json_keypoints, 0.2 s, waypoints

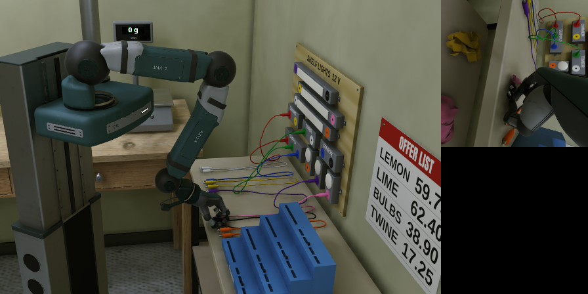R 363 206 3, 65 -13 -75, 20 98 0, 1, tips 18 35 106, 19 56 109, 7 45 63. Base. Camera 879 -1002 854, -37 83 -41, 91 41 2
{"arm": {"points": [284.5, 221.6, 92.4, 361.0, 196.0, 2.9, 365.0, 216.4, 3.0], "thumb": [18.2, 34.7, 105.6], "index": [18.8, 56.2, 109.2], "middle": [6.8, 44.8, 63.0]}, "base": [0.0, 0.0, 0.000]}

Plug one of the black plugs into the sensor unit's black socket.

{"arm": {"points": [284.4, 221.8, 95.5, 361.1, 196.4, 6.2, 365.0, 216.0, 6.2], "thumb": [19.2, 44.7, 101.6], "index": [20.8, 44.2, 102.2]}, "base": [0.2, 0.0, -0.001]}
